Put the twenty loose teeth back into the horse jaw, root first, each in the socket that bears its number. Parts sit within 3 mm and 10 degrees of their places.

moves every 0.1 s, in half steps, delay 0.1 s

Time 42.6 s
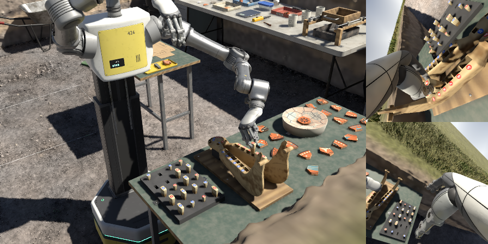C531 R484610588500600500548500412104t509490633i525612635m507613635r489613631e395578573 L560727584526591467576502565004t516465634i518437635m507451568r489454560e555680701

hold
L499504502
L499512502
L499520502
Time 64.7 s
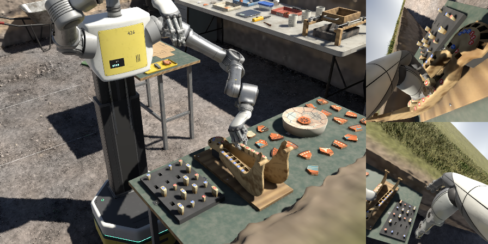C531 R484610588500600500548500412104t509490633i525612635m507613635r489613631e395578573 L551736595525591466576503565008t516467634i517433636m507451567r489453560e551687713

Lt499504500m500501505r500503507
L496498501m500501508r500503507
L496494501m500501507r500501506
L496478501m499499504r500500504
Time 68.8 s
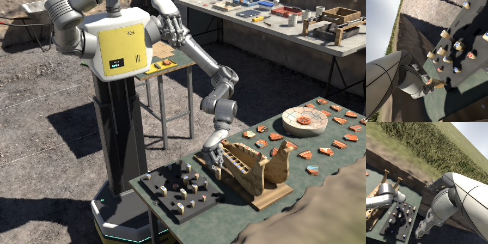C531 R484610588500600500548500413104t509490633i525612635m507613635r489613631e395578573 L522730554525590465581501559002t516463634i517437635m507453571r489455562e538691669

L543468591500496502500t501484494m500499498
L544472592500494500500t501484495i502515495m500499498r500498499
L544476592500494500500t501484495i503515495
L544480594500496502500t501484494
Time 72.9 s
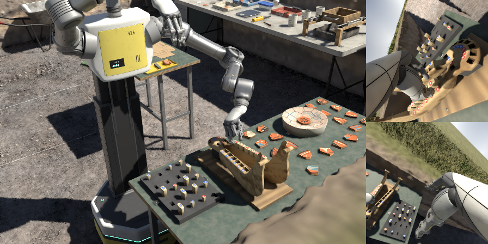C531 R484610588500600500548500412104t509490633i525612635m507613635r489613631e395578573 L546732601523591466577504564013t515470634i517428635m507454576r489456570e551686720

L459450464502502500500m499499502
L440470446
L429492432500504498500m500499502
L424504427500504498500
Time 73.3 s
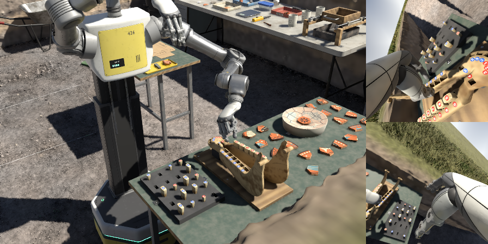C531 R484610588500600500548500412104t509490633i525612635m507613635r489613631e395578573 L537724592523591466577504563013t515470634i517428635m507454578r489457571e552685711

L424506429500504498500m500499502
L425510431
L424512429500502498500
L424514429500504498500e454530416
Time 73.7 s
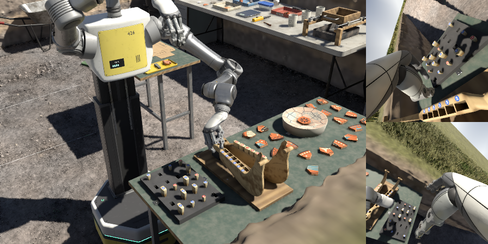C531 R484610588500600500548500412104t509490633i525612635m507613635r489613631e395578573 L521727576523591466579503561014t515470634i517428635m507453580r489457571e546692694

L425518431500504498500
L425524433500504498500
L427526433499504496500
L427526433
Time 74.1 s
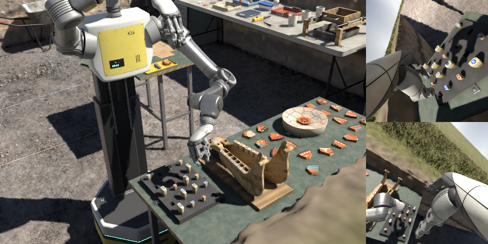C531 R484610588500600500548500412104t509490633i525612635m507613635r489613631e395578573 L505732561523591466581501559014t515470634i517428635m507453580r489457571e536697676

L427530433498502499500
L432538438498504499500
L438546445
L458556462
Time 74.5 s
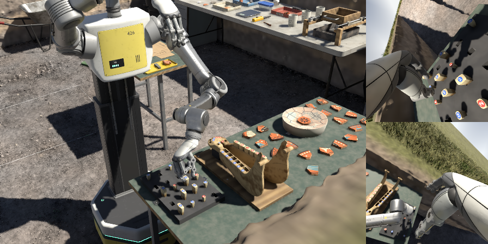C531 R484610588500600500548500412104t509490633i525612635m507613635r489613631e395578573 L490739547524591466582500557014t515470634i517428635m507453580r489457571e524700661

L479560482
L493550497
L501536504
L501518504500502500500
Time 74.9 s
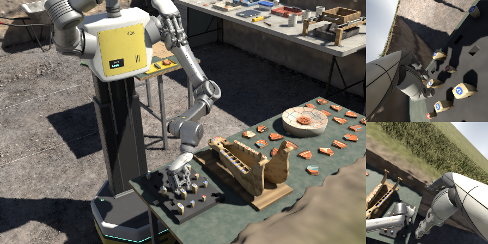C531 R484610588500600500548500412104t509490633i525612635m507613635r489613631e395578573 L486751542524591465582500557014t515470634i517428635m507453580r489457571e516703657

hold
hold
hold
hold
L500498502
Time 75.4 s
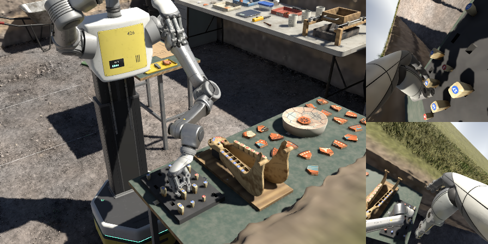C531 R484610588500600500548500412104t509490633i525612635m507613635r489613631e395578573 L486752543524591465583500556014t515470634i517428635m507453580r489457571e516703657

hold
L500498502
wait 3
Lt501497500i500503500
Lt501495500i500506500
Li500504500
Lt501496500i500505500
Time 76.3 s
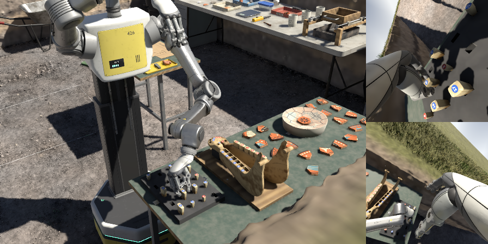C531 R484610588500600500548500412104t509490633i525612635m507613635r489613631e395578573 L486752543524591465583500556010t516468634i517431635m507453580r489457571e516703657

Lt500496500i500505500
hold
Lt500496499i500505499m500500499
Lt501489496i502510496m500500497r500500497
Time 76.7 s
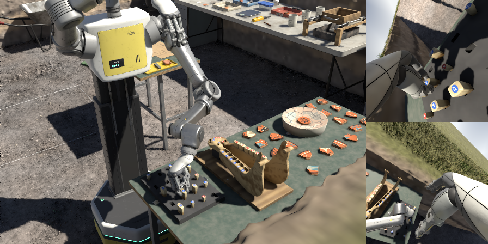C531 R484610588500600500548500412104t509490633i525612635m507613635r489613631e395578573 L486752543524591465583500556004t516464634i517435636m507453580r489457571e516703657

Lt501485495i502515494m500500496
Lt501486495i502513495r500500497
L499486502t501485495i502514495m500500497r500500497
L499468502t501485495m500500497r500500497
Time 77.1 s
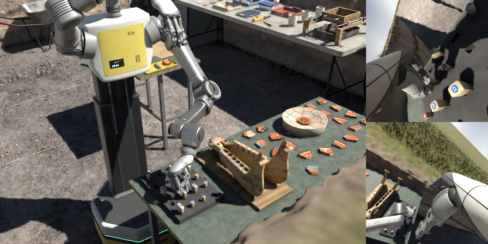C531 R484610588500600500548500412104t509490633i525612635m507613635r489613631e395578573 L486753543524591465583500556001t516462634i517437635m507453577r489457568e516703657

L502442501t501485495m500500497r500500497
L507418504t501485495m500500497r500499497
L527412510500502500500t501485495m500500497r500499497
L557424518500504500500t501485495m500500497r500499497
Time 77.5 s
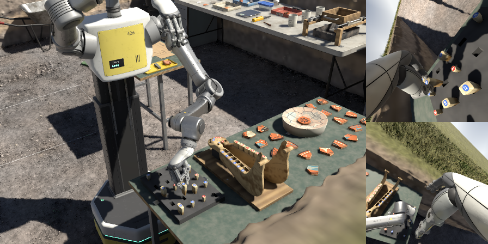C531 R484610588500600500548500412104t509490633i525612635m507613635r489613631e395578573 L487741543524591465583500556001t516462634i517437635m507453573r489456564e520700657

L581440522500504500500t501485495m500500497r500499498e556464520
L595454527500506502500t501485495m500500497e555466526
L601462528500506502500t501485495m500499497r500498499
L601468530500506502500t501485495
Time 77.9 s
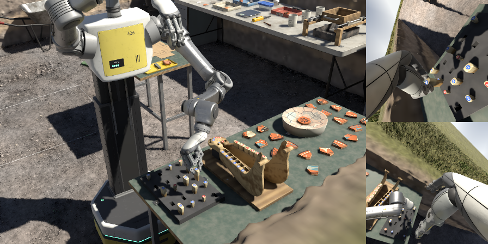C531 R484610588500600500548500413104t509490633i525612635m507613635r489613631e395578573 L503728547522591464585500553002t516462634i517437635m507452569r489455561e532692661

L601472530500504500500t501485495
L603476528500504500500t501485495
L603480528500504500500t501485495
L603484530500504500500t501485495
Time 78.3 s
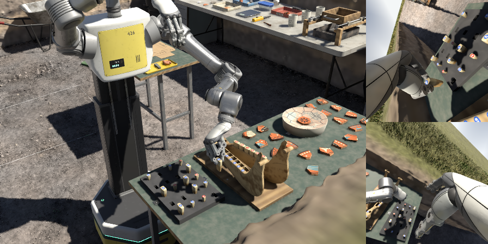C531 R484610588500600500548500412104t509490633i525612635m507613635r489613631e395578573 L525722553520591463587501550002t516462634i517437635m507451568r489453560e543685669

L597494529500504500500t501485495
L586506525500504500500t501485495
L560520519t501485495
L527528508t501485495
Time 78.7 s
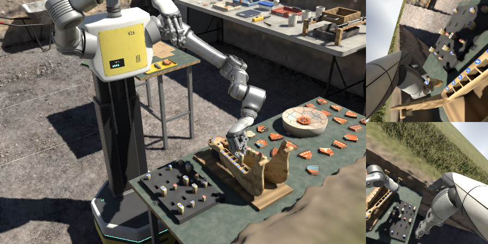C531 R484610588500600500548500412104t509490633i525612635m507613635r489613631e395578573 L547721559518590461588502547002t516462634i517437635m507451568r489453560e548679674

L502526501t501485495
Lt501485495
Lt501485495
L499496502t501485495
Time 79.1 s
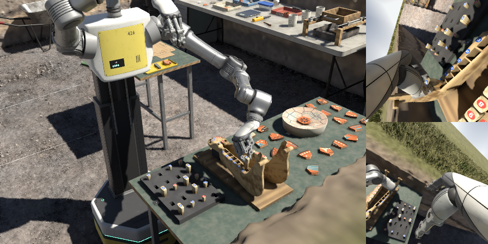C531 R484610588500600500548500412104t509490633i525612635m507613635r489613631e395578573 L550727560518590462588502547002t516462634i517437635m507451568r489453560e548680674

Lt501485495
L499500502t501485495
L496508501500500502500t501485495
L496516501t501485495
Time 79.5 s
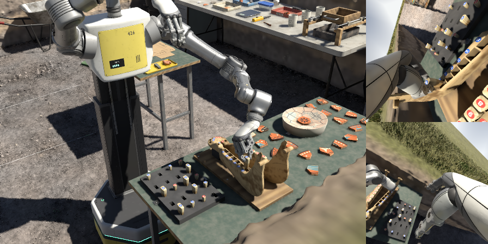C531 R484610588500600500548500412104t509490633i525612635m507613635r489613631e395578573 L551727560519590462588502547002t516462634i517437635m507451568r489453560e548680674

L498524500t501485495
L496528501t501485495
L496530501t501485495
L497524503t501485495
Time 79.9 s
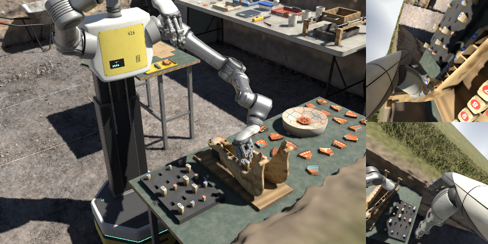C531 R484610588500600500548500412104t509490633i525612635m507613635r489613631e395578573 L550732560518591462588503547002t516462634i517437635m507451568r489453560e546682673

L497514503t501485495
L497506503t501485495
Lt501485495
Lt501485495
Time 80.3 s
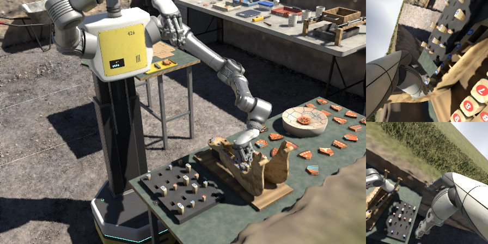C531 R484610588500600500548500412104t509490633i525612635m507613635r489613631e395578573 L550736560518591462588503547002t516462634i517437635m507451568r489453560e545684673

Lt501485495
Lt501485495
Lt500492498i501508498
Lt500501500i500501500
Li500499500
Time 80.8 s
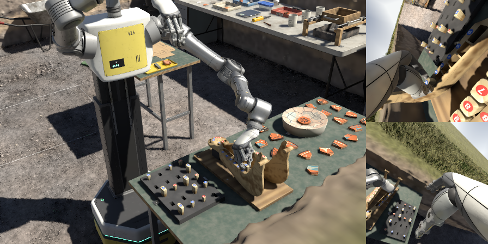C531 R484610588500600500548500412104t509490633i525612635m507613635r489613631e395578573 L550736560518591462588503547003t516463634i517436635m507451568r489453560e545684673

L498498500
Lt500501500
Li500499500
Lt499505500i499495500m500500501
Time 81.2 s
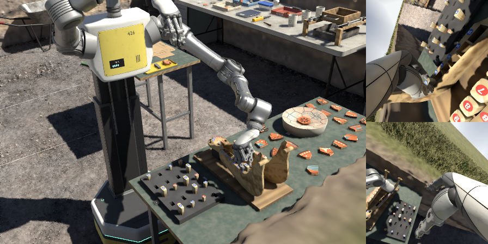C531 R484610588500600500548500412104t509490633i525612635m507613635r489613631e395578573 L550736560518591462588503547005t516464634i517435635m507451568r489453560e545684673

Lt499506500i499493499m500500502r500502505
Li499495500m500501508r500503507
Lm500501505r500503507
L497486503m500501507r500501505
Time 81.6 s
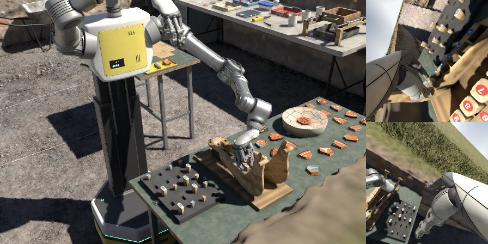C531 R484610588500600500548500412104t509490633i525612635m507613635r489613631e395578573 L551736560518591462588503547014t515470634i516428635m507453573r489456566e545684673

L497466503m500500506r500500504
L483452506
L458448516t500501500
L433462528500498500500
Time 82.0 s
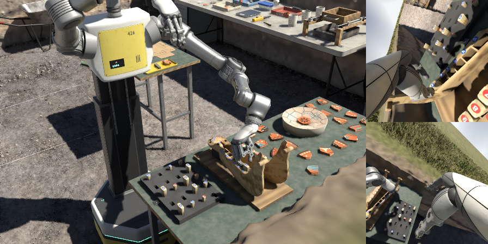C531 R484610588500600500548500412104t509490633i525612635m507613635r489613631e395578573 L548729561518591462588502547014t515470634i516427636m507453579r489457571e547682674

L412486537500496500500m500500501
L402506539500494500500
L398514540500494500500
L398518540500496500500
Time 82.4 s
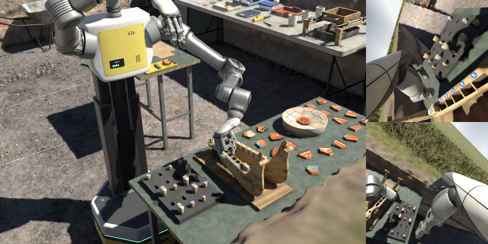C531 R484610588500600500548500412104t509490633i525612635m507613635r489613631e395578573 L530727568520591463586502550015t515471634i516428636m507453580r489456571e547687683

L400524537502496500500
L402528537501494498500
L404532539
L406538538500496500500
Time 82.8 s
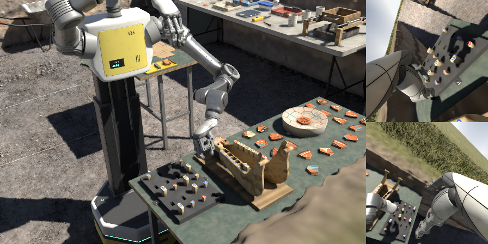C531 R484610588500600500548500412104t509490633i525612635m507613635r489613631e395578573 L509733577522591464584501554015t515471634i516428636m507453580r489456571e542697689

L410546535500496500500
L429554529500496500500
L457562518
L479558509e466528512
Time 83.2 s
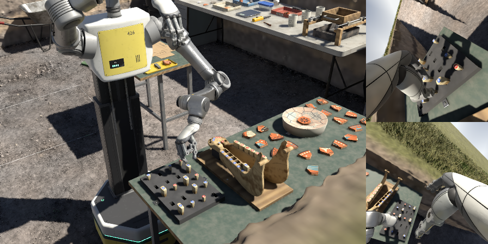C531 R484610588500600500548500412104t509490633i525612635m507613635r489613631e395578573 L493744583523591465583501556015t515471634i516428636m507453580r489456571e531708694

L493546504
L498526500500500498500
L498510500
hold
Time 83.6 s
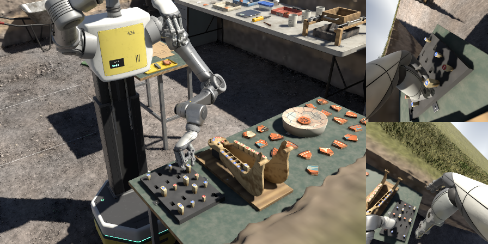C531 R484610588500600500548500412104t509490633i525612635m507613635r489613631e395578573 L491752584524591465583500556015t515471634i516428636m507453580r489456571e526713696

hold
hold
Lt500498500i500504500
Lt501494500i501506500
Lt502491501i501506500
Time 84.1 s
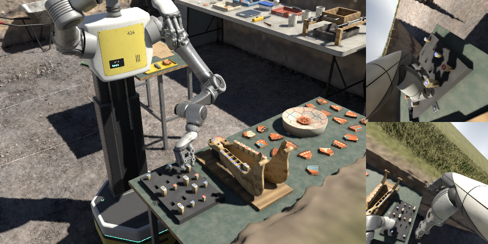C531 R484610588500600500548500412104t509490633i525612635m507613635r489613631e395578573 L491753584524591465583500556013t515470634i516430636m507453580r489456571e526713696

Lt501497501i501506500
Lt500497500
Lt500496499i500505499
Lt501489496i501509496m500500497r500500498
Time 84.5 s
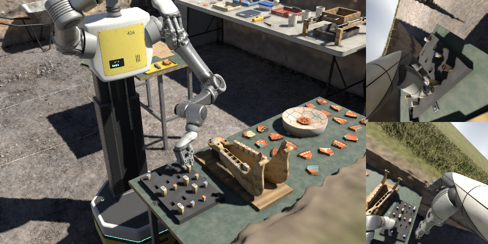C531 R484610588500600500548500412104t509490633i525612635m507613635r489613631e395578573 L491752584524591465583500556005t516465635i517435636m507453580r489456571e526713696

Lt501486495i502513495r500500497
L498488500t501489496i502510496m500500496r500500497
L498470500t501486495i502514495m500500497r500500497
L500448500t501485495i502515495m500500497r500500497
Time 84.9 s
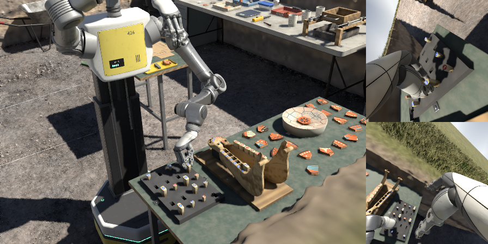C531 R484610588500600500548500412104t509490633i525612635m507613635r489613631e395578573 L492751584524590465583500556002t516463634i517436635m507453576r489456568e526712696

L502426500t501485495m500500497r500500497
L518418496500502500500t501485495m500500497r500500497
L542420488500504502500t501485495i503515494m500500497r500499497
L563434481500504502500t501485495m500500497r500499497
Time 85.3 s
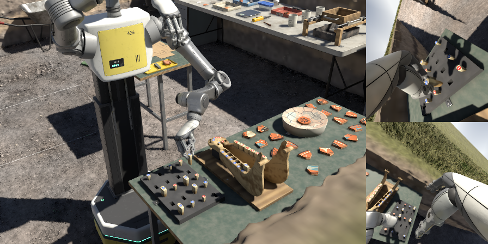C531 R484610588500600500548500412104t509490633i525612635m507613635r489613631e395578573 L494736583523590464583500555002t516463634i517436635m507452573r489456564e532707693

L580450475500504502500t501484495m500500497
L588460473500506500500t501484495m500500497r500499498e543446484
L590466473500506500500t501484495m500499498
L590470473500506500500t501485495r499498499
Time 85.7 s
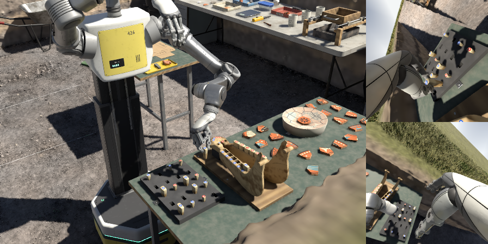C531 R484610588500600500548500412104t509490633i525612635m507613635r489613631e395578573 L512726577521591463585501552002t516463634i518437635m507452569r489455561e543695690

L592474473500504500500t501485495
L592480473500504500500t501485495
L594484470498504500500t501485495
L586492474498504500500t502485495
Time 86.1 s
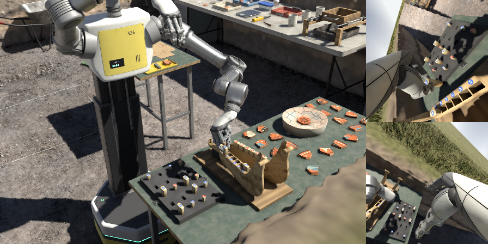C531 R484610588500600500548500412104t509490633i525612635m507613635r489613631e395578573 L533721571519591463587502549003t516463634i518437635m507451568r488453560e549685687

L571508479t502485495
L548520485500502500500t502485495
L519528494t502485495
L502522500t502485495
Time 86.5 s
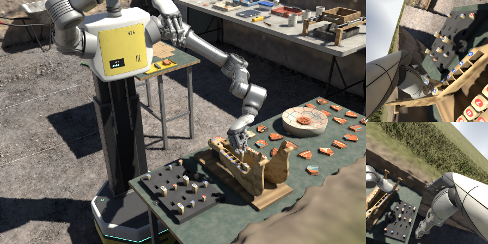C531 R484610588500600500548500412104t509490633i525612635m507613635r489613631e395578573 L547724567517591462588503547003t516463634i518437635m507451568r488453560e551681682

Lt502485495
Lt502485495
Lt502485495
Lt502485495
hold
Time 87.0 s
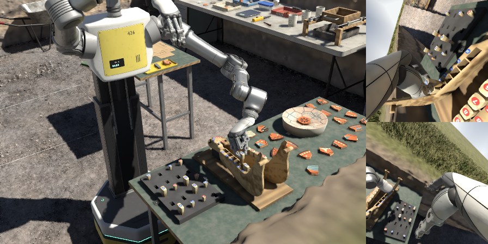C531 R484610588500600500548500412104t509490633i525612635m507613635r489613631e395578573 L547727567518591462588502547003t516463634i518437635m507451568r488453560e550682681

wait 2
L494496499
hold
L496498501
hold
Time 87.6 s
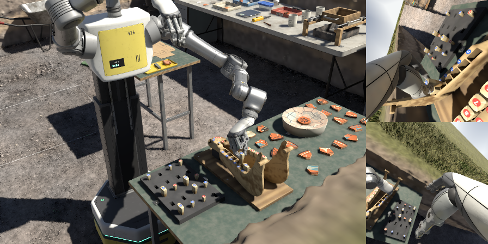C531 R484610588500600500548500412104t509490633i525612635m507613635r489613631e395578573 L546726566518591462588502547003t516463634i518437635m507451568r488453560e550682681

hold
L499504502
L500512502
L500520502
L499526502
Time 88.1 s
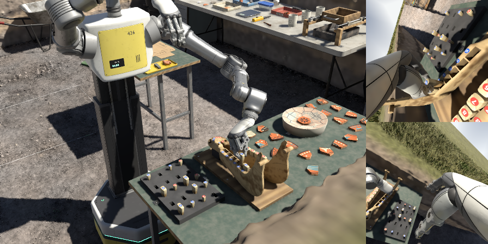C531 R484610588500600500548500412104t509490633i525612635m507613635r489613631e395578573 L547728567518591462588502547003t516463634i518437635m507451568r488453560e549682681

L497530503
L497530503
L496520501
L498510500
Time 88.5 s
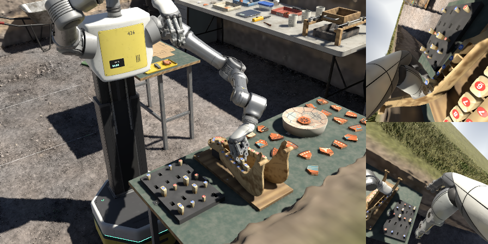C531 R484610588500600500548500412104t509490633i525612635m507613635r489613631e395578573 L547735567518591462588503547003t516463634i518436635m507451568r488453560e548685681

L498504500
hold
hold
Lt502488496i501511496
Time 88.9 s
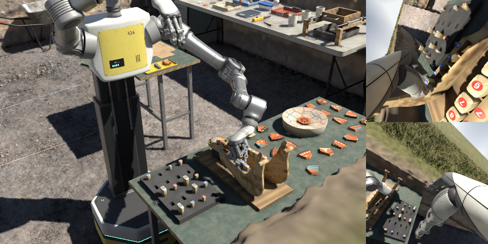C531 R484610588500600500548500412104t509490633i525612635m507613635r489613631e395578573 L547736567518591462588503547003t516463634i518436635m507451568r488453560e547686681

Lt500496499i500504499
Lt500501500i501500500
Li501500500
Lt500501500i500500499
Lt500501500i500499500
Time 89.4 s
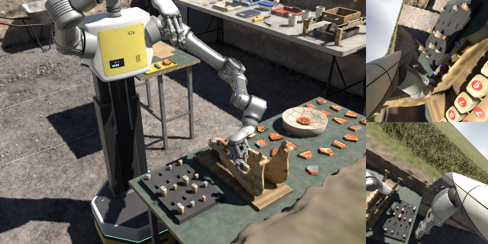C531 R484610588500600500548500412104t509490633i525612635m507613635r489613631e395578573 L547736567518591462588502547005t516464634i518434635m507451568r488453560e547686681

Lt500503500i500497500
Lt499506500i499494500m500501503r500501503
Lm500501507r501503506
Lt499504500m499502508r501503507
L497494503m499500507r500502507
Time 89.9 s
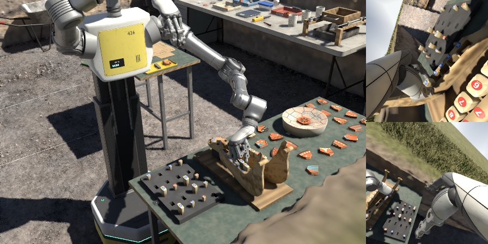C531 R484610588500600500548500412104t509490633i525612635m507613635r489613631e395578573 L547737567518591462588502547013t515469634i517429635m507453572r489455563e547686681

L497476503m499500505
L492458500r500500503
L469450491m500500502
L443454482500496500500i499500500
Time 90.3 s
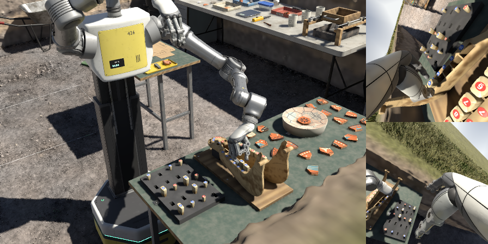C531 R484610588500600500548500412104t509490633i525612635m507613635r489613631e395578573 L546732567518591462588502547015t515471634i517427635m506453579r489457570e548684681

L418476476500494498500
L403500469500494498500
L398518466500494500500
L398524468500494500500
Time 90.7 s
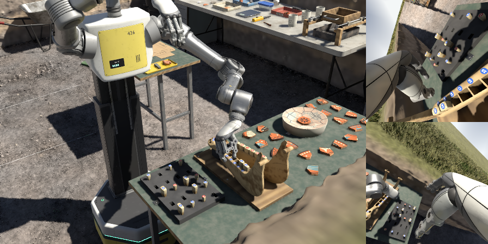C531 R484610588500600500548500412104t509490633i525612635m507613635r489613631e395578573 L531727562520591463587502550015t515471634i516427635m507453580r489457571e546686677

L401530470500494498500
L403536471500494498500
L410546474501494498500
L417556476
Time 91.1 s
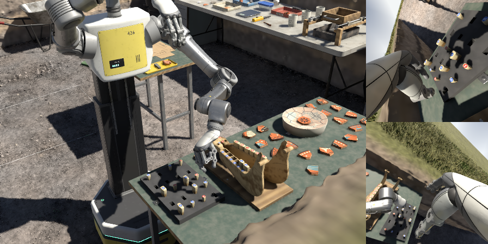C531 R484610588500600500548500412104t509490633i525612635m507613635r489613631e395578573 L510734554522591464584501554015t515471634i516427635m507453580r489457571e535694670

L443562482500498498500
L470564493
L490552500498498500500
L497534503
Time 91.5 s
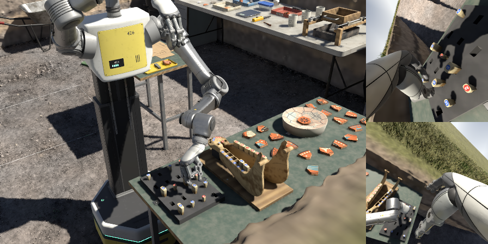C531 R483610588500600500548500412104t509490633i525612635m507613635r489613631e395578573 L498748550524591466583499556015t515471634i516427635m507453580r489457571e525701665

L500518502
hold
hold
hold
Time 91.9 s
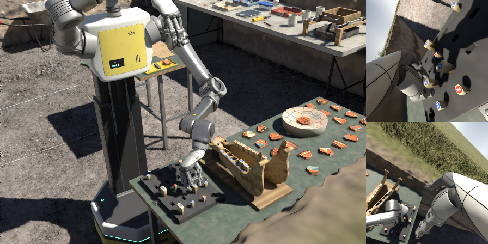C531 R484610588500600500548500412104t509490633i525612635m507613635r489613631e395578573 L498753550524591465583500556015t515471634i516427635m507453580r489457571e523703666

hold
L499498502
hold
L500498502
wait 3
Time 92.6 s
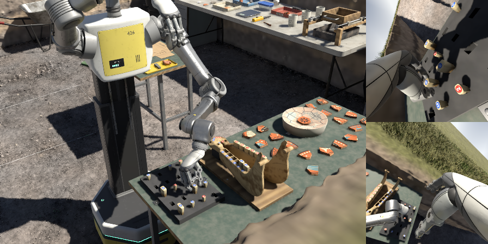C531 R484610588500600500548500412104t509490633i525612635m507613635r489613631e395578573 L498753550524591465583500556015t515471634i516427635m507453580r489457571e523703666

Lt500498500i500502500
Lt501494500i500506500
Lt501496500i501509500
Lt500497500i500504500
Lt500498500i500504500
Lt500497500i500502500
